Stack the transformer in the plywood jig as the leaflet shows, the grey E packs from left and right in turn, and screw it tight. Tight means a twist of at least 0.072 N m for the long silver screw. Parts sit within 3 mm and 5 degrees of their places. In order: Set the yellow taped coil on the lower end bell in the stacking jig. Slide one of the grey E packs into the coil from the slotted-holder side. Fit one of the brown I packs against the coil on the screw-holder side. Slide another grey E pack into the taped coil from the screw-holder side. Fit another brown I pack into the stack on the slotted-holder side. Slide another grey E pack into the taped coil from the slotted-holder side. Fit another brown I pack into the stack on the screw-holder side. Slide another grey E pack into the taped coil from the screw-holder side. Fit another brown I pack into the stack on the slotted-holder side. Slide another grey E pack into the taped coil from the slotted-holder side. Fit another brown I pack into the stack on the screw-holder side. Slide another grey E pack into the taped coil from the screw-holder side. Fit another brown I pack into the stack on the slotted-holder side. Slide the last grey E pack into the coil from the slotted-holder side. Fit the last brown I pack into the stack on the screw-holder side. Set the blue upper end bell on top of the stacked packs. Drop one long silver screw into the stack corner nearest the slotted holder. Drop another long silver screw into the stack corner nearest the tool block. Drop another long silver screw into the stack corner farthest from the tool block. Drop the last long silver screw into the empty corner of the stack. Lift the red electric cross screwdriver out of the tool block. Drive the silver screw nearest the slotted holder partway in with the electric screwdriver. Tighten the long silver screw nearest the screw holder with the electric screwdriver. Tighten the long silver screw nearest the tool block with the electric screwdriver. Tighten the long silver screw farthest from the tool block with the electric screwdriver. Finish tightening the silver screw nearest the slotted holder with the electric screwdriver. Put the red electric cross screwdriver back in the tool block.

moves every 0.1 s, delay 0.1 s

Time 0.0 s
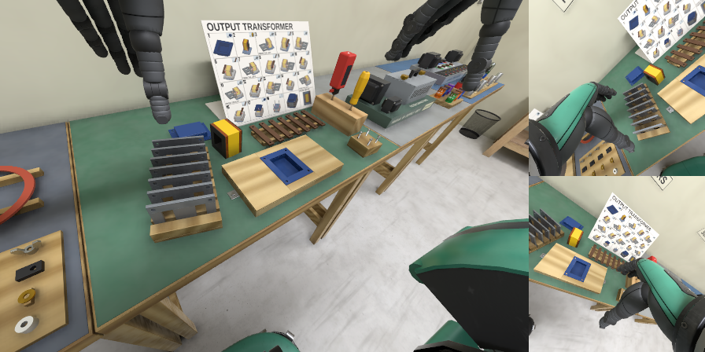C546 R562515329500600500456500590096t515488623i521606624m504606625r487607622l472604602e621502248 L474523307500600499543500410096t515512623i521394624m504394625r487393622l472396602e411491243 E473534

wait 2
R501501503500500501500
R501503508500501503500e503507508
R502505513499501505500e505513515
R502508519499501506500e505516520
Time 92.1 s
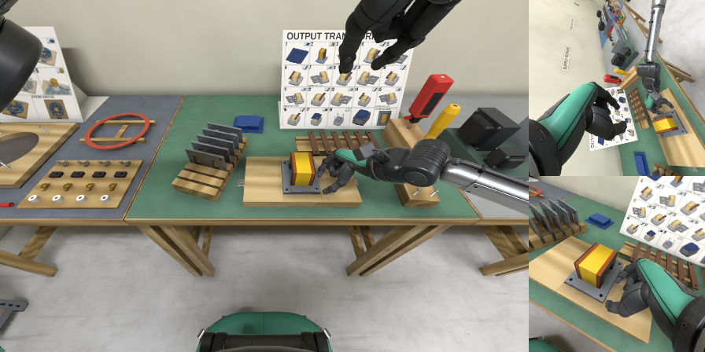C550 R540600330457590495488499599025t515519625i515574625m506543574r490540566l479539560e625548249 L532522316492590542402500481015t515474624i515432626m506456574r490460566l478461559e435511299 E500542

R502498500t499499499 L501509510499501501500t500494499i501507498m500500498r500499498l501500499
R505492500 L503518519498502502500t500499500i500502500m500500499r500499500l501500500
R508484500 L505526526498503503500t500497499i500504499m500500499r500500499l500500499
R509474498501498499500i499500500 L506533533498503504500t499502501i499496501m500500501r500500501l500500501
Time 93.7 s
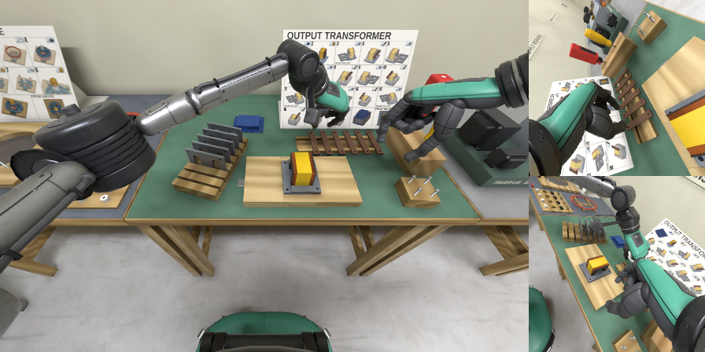C550 R566561317482598489439498579025t515519624i515575625m506543574r490540566l479539560e630525230 L543584366500592539400502495013t515473624i515433625m506456574r490460566l479461560e450544300 E500542

R541517467500495496500e494472451 L501540515504504501500
R537515467 L501527511503503501500
R531512471501499498500 L501516507502502501500e509501499
R523509478 L500507503
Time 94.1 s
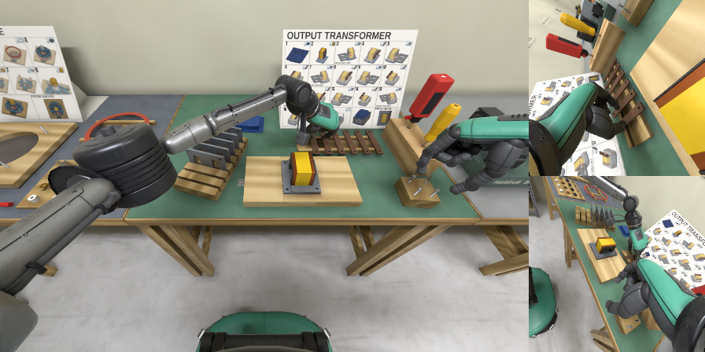C550 R582568303487599489435500576025t515519624i515575625m506543574r490540566l479539560e626514211 L544597371500591543400500499013t515473624i515433625m506456574r490460566l479461560e456549299 E500542

R514505487
R506502494
hold
hold
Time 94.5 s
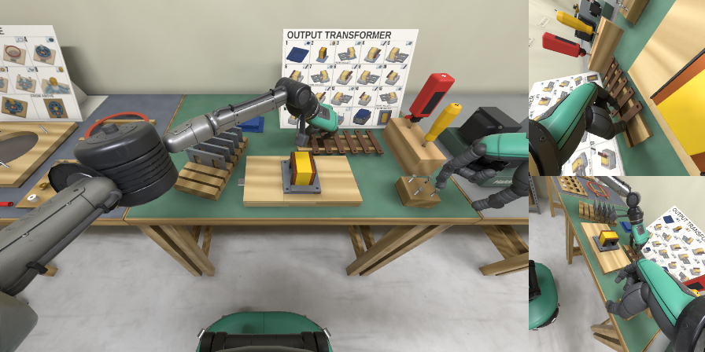C551 R586569300488599489435500576025t515519624i515575625m506543574r490540566l479539560e624513206 L544597372500590543400500499013t515473624i515433625m506456574r490460566l479461560e456548299 E500542

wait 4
L500502500
L500505500e501498500
L500509499499500500500e501498500
L500510499e502500500
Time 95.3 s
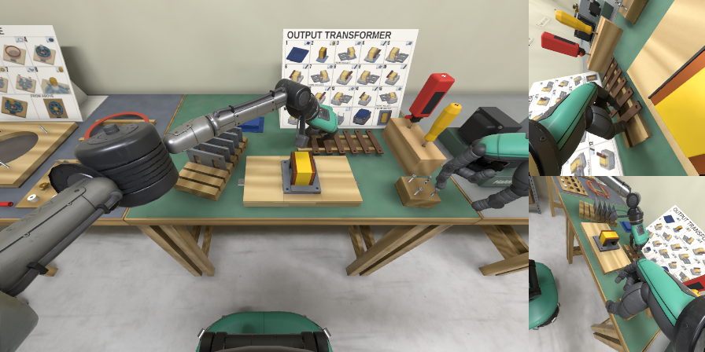C550 R586569300488599489435500576025t515519624i515575625m506543574r490540566l479539560e624513207 L544599372500590543400500499013t515473624i515433625m506456574r490460566l479461560e456548299 E500542

L500511499e502503499
L500509500
L500506500
L500503500
